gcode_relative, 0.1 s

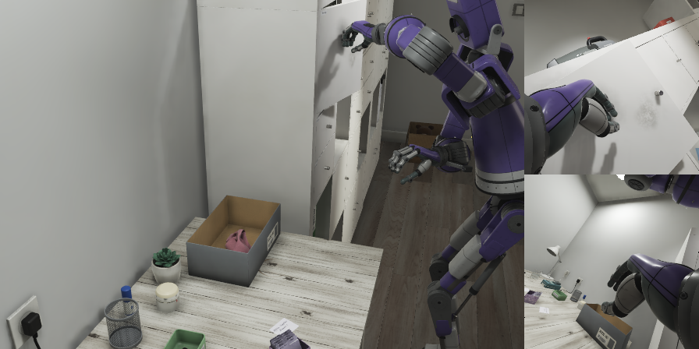R 241 333 277, 58 60 -56, 46 32 83, 32, tips 15 23 124, 21 70 125, 4 70 125, -13 71 121. L 463 -4 570, 54 -39 -75, -60 45 -67, 10, tips 15 -34 124, 21 -59 125, 4 -59 125, -12 -60 121. Camera 165 1802 947, 29 -86 -43, -95 -32 -1

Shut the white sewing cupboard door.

T1 G91 G1 X0.0 Y0.0 Z0.0 A0.0 B0.0 C0.0 S32.7
T2 G91 G1 X8.8 Y-3.2 Z0.3 A0.1 B0.1 C1.4 S10.0
